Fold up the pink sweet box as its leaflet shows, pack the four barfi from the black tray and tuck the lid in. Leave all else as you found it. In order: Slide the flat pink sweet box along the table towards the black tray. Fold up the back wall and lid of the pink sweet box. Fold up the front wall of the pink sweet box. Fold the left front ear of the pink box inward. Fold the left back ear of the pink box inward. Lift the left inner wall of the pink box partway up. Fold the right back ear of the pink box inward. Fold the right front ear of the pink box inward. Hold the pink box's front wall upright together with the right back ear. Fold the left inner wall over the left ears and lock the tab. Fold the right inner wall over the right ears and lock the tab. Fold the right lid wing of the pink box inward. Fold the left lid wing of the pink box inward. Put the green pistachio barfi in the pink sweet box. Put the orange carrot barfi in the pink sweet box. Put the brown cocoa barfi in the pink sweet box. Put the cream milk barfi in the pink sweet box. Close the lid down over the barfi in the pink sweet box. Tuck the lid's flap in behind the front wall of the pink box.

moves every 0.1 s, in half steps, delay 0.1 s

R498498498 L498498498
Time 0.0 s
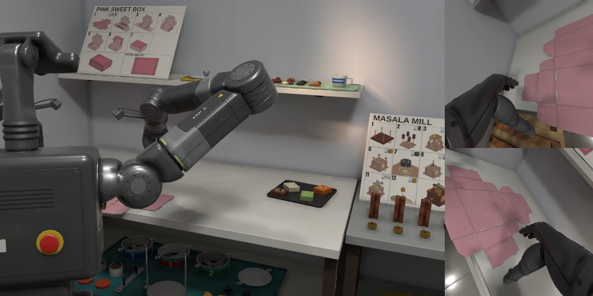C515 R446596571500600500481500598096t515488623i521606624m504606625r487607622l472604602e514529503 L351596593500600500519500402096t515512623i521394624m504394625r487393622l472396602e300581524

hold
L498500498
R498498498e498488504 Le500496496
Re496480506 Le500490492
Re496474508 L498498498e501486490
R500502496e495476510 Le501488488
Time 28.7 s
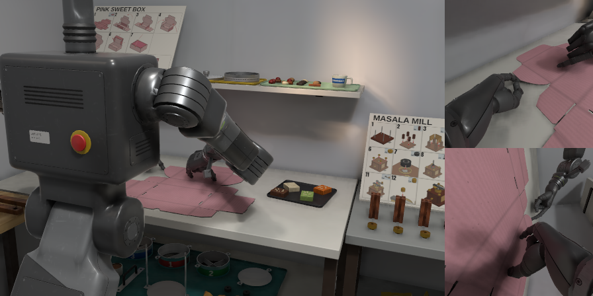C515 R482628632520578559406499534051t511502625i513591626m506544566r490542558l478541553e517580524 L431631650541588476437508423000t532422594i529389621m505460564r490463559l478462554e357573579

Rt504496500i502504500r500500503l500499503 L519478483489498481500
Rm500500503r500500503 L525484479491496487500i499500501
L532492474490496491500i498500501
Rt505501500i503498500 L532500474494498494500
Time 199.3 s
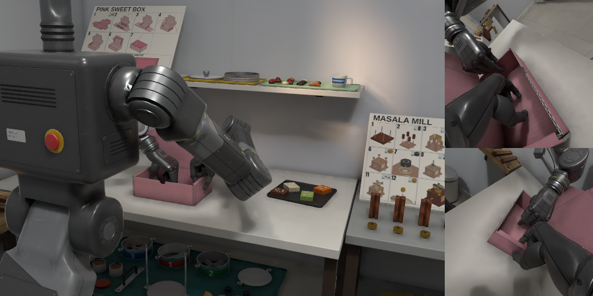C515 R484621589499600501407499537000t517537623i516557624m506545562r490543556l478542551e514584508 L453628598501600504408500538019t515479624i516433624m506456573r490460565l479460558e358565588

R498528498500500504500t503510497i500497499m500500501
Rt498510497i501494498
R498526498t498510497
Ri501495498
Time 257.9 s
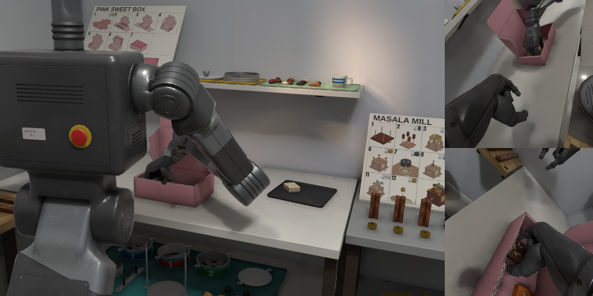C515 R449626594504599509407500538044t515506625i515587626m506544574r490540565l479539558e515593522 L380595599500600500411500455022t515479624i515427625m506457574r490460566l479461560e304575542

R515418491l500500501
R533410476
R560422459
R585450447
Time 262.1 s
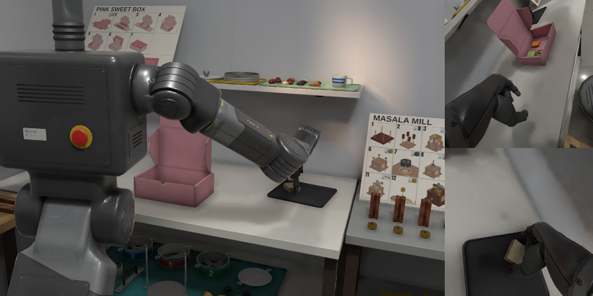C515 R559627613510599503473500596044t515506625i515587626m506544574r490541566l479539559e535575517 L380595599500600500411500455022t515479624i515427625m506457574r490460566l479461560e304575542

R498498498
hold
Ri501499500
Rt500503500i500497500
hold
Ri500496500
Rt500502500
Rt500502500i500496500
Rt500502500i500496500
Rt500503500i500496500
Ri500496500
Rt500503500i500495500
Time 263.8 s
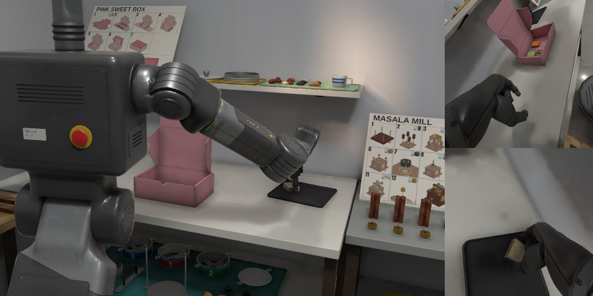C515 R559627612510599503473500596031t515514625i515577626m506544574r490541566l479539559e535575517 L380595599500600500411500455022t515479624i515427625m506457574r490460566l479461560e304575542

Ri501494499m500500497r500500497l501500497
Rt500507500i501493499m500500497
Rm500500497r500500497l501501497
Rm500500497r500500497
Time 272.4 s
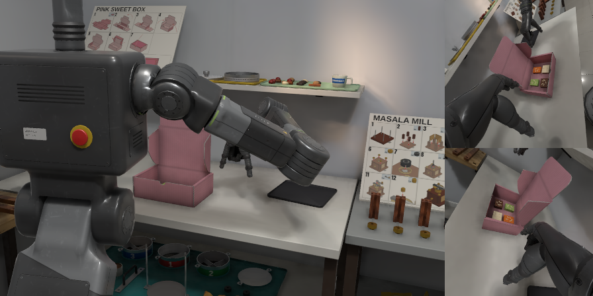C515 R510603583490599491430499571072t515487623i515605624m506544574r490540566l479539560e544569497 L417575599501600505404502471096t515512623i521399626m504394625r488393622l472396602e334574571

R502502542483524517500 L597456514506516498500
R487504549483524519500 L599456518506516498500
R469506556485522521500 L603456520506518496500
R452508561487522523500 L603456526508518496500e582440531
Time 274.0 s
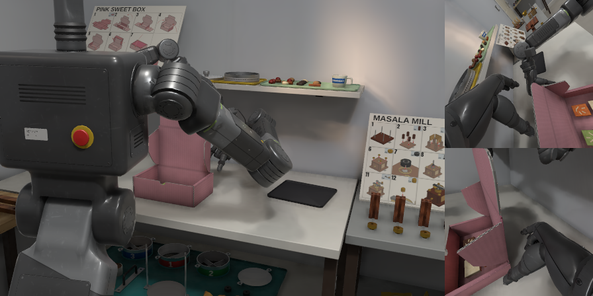C515 R492608611447582478462500593072t515488623i515606624m506544574r490540566l479539560e528580523 L482564620506599513400505508096t515512623i521399626m504394625r488393622l472396602e388538585

hold
hold
hold
R496498498 L496496496
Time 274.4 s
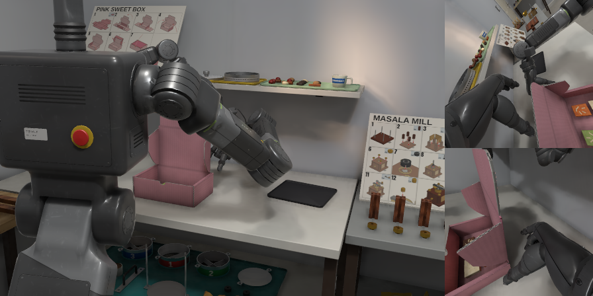C515 R492607611447582478462500593072t515488623i515606624m506544574r490540566l479539560e528580524 L482564620506599513400505508096t515512623i521399626m504394625r488393622l472396602e388538585

L494496496
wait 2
R498496498
hold
R494498500
R476502507
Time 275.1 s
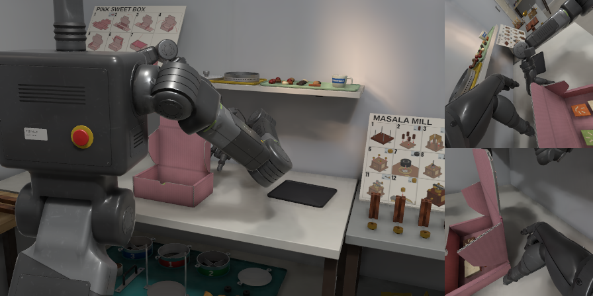C515 R492607611447582478462500593072t515488623i515606624m506544574r490540566l479539560e528580523 L481564619506599513400505507096t515512623i521399626m504394625r488393622l472396602e387538585

R455508515
R457512516
R471516510500500500500 L494498496e496492502
R488520503 L489498481e480488507
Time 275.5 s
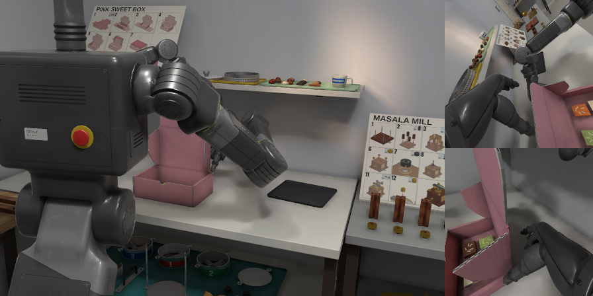C515 R486609614447582478462500592072t515488623i515606624m506544574r490540566l479539560e525582526 L481564619506599513400505508096t515512623i521399626m504394625r488393622l472396602e387538585

R494522500 L484498465500498500500e467492510
R496516498 L479500455500494498500e459508510
Rt498503501 L475502452498490498500
L473508448496484498500t501500500
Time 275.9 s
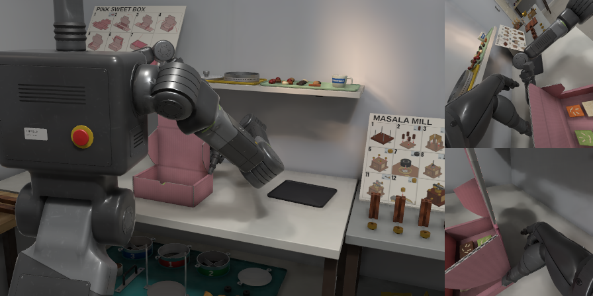C515 R485612615447582478462501592075t518485622i515606624m506544574r490540566l479539560e523582527 L479564614506599514400505506096t514512623i521399626m504394625r488393622l472396602e381537587

Rt496504501 L471514446496480498500
Rt496505501 L469522442494476496500
Rt495506502 L467528442494474496500
L467538446492470496500t502501500
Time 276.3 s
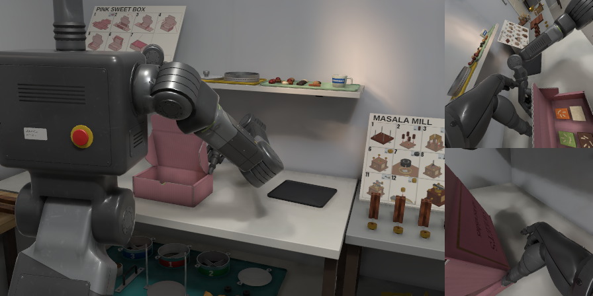C515 R485612615447582477462501592075t518485622i515606624m506544574r490540566l479539560e523582527 L473567603507599512401508492096t514512623i521399626m504394625r488393622l472396602e371541588

Rt494507502 L467544450490466495500t503500500
L468552456488466497500t503500500
Rt494507502 L470554464490468497500t503500500
R494508496504496498500t493507502 L472554472492470498500e481550487
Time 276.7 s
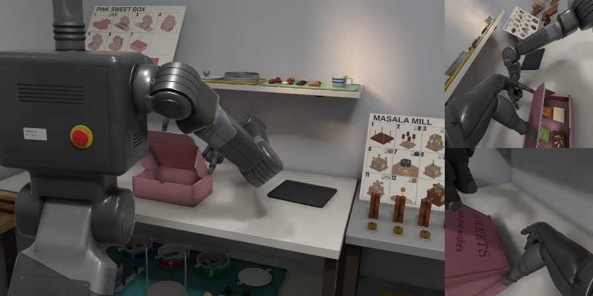C515 R485612615447582477462501592074t517486622i515606624m506544574r490540566l479539560e523582527 L467576593507599508405509470096t514512623i521399626m504394625r488393622l472396602e364548587

R494508494504494496500t493508502 L473554474494472498500
R492508494506492494500t492508502 L477554479496476498500
R490508493506488494500 L479556483498478498500t502499500
R488510491506484492500t491508502 L481558485498482498500
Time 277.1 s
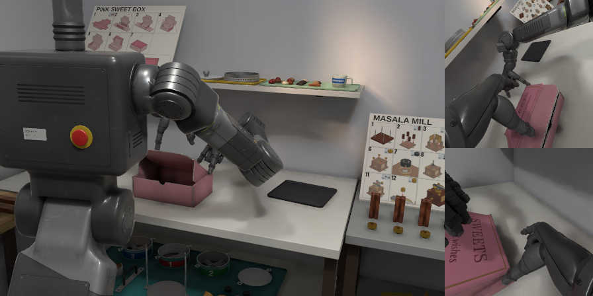C515 R484612614450583476458502591073t517487623i515606624m506544574r490540566l479539560e523582528 L462587588507600505413509452096t516513623i521399626m504394625r488393622l472396602e360558585

R486510491509482488500 L483556487500484500500
R487510489509478486500t490508501 L487558489500488500500t500499500
R485512489511476487500t490507501 L488556493502490500500t500498500
R485512487511474485500 L490554493502494498500
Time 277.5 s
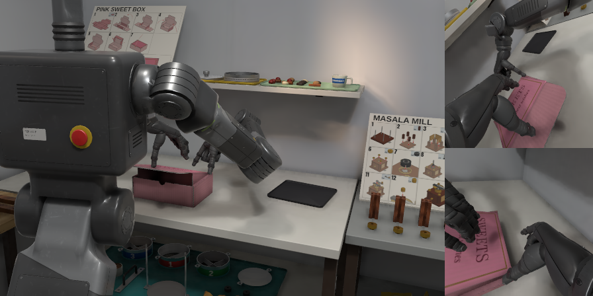C515 R483612613460588473448503585072t517488623i515606624m506544574r490540566l479539560e522580531 L459599585507600505419509442096t517512622i521399626m504394625r488393622l472396602e358566581

R485514487511472485500t490507501 L492548496504496496500t499497500
R483514487511468483500 L488542493511498487500t499496501
R483514487513466483500t490506501 L486536491517498477500t501496501
R481514485513466481500 L486530493522500471500t499497501
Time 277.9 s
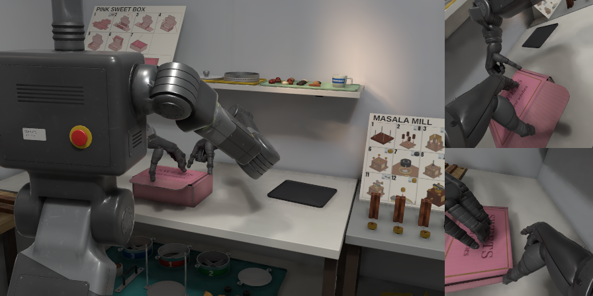C515 R480613611476593471433506574072t516488623i515606624m506544574r490540566l479539560e521578534 L457609584511599508421514440096t517510622i521399626m504394625r488393622l472396602e354573577

R483514485513468483500 L486534495522500473500e448544455
R489514489509474486500t490507501 L486530491517500479500e456538459
R496512494506484494500 L487522483511500485500e468530464
Rt492508501 L487516475509500490500
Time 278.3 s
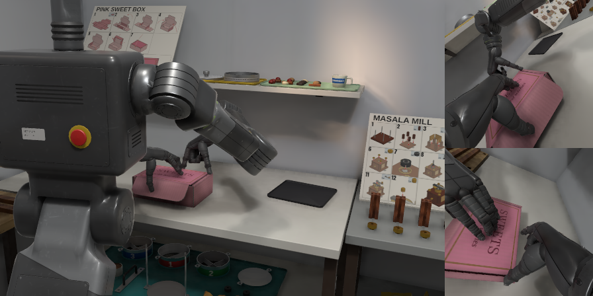C515 R477613609495596474420512559073t514487623i515606624m506544574r490540566l479539560e520577537 L455614582527594521426534442096t517509623i521399626m504394625r488393622l472396602e345581569

L488512471509500490500t498498500
R502510500t493508502 L485512473511500487500
L485514477511500485500
Rt493509502 L491508487509500488500i501495498
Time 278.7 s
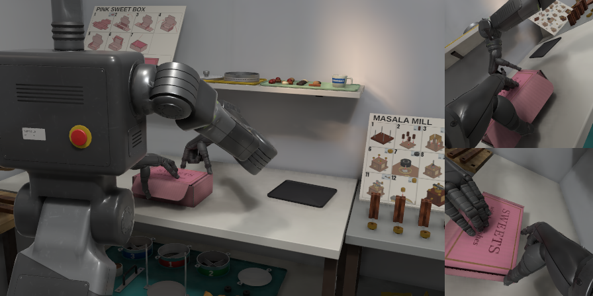C515 R477613609497597475419512557073t514487623i515606624m506544574r490540566l479539560e520577537 L453616577534590526429543445096t516508623i521398625m504394625r488393622l472396602e340587562

L498502498t500503501
Rt494509502 L506496508t500504500
L509494515t500504499i501496498
Rt494510502 L513486521i500495498
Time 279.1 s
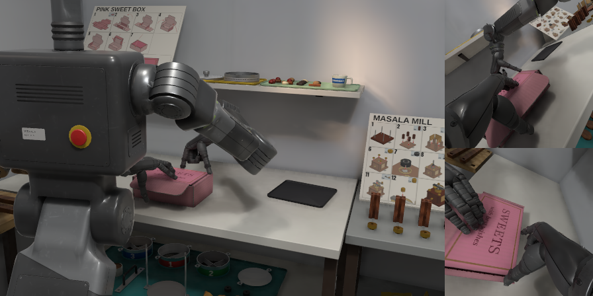C515 R477613609497597475419512557073t514487623i515606624m506544574r490540566l479539560e520577537 L452617576539587530431549446096t515510623i521396625m504394625r488393622l472396602e337589558

L513478525t500502500
Rt494510502 L512472529
Rt495510502 L512468531498502502500t500498501i500498499
L514468533498504504500t499495502e514464541
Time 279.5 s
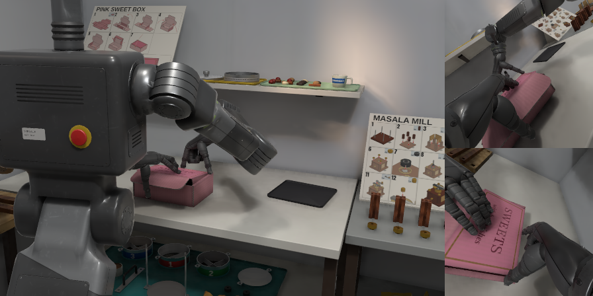C515 R477613609497597475419512557073t513487623i514606623m506544574r490540566l479539560e520576537 L454613580539587529431548446096t516517621i521395624m504394625r488393622l472396602e340587562

Rt497510502 L518468535498508504500t499493502
Ri504499501 L520472537498512504500t498490503
Rt498510502i505499501 L524476539498518506500t498487504
Rt500510503i506498501 L526486538495520510500t498485505
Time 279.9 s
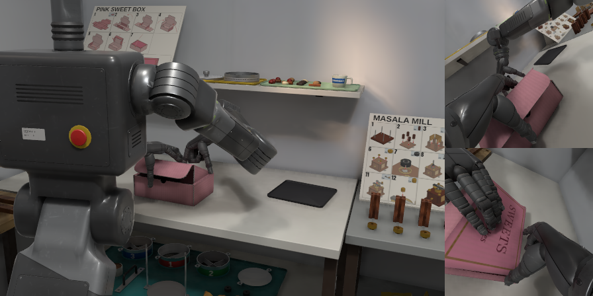C515 R478613609497597475419512558073t512487622i512607623m506544574r490540566l479539560e520576537 L457607585538589526428546449096t517520620i520394624m504394625r488393622l472396602e342580569

L524496533491520514500t497486505
Rt500511503 L517502521493514512500t497487504i502502501
Rt500512504i504499501 L507502510t496489503
Rt500513504 Li503503501
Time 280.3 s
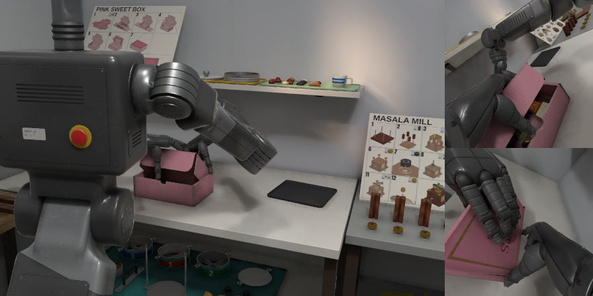C515 R478613610497597475419512558074t513485622i516605624m506544574r490540566l479539560e520576537 L461605591536591519420541457096t517511624i520392623m504394625r488393622l472396602e345570577

Rt500513504i502500500 Lt496495501
Rt500513504i502500500 Lt496497500i503504501
Rt500514504 Lt496498500i503505502
Ri501500500 Lt496498500
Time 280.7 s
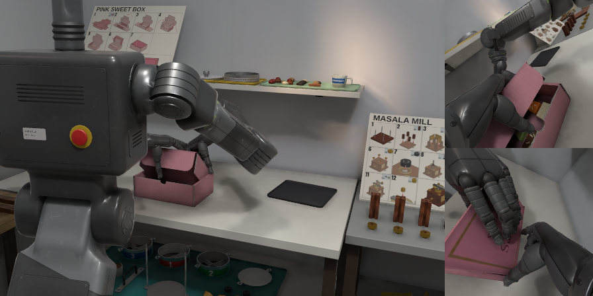C515 R478613609497597475419512557073t514486622i517605624m506544574r490540566l479539560e520576537 L461605592536591519419541457096t516508624i521393623m504394625r488393622l472396602e345570577

Rt501514504 Lt496499500
Li502504501
Ri501501500 Li502505501
Rt501514504i500501500 Lt496498500
Rt501515504
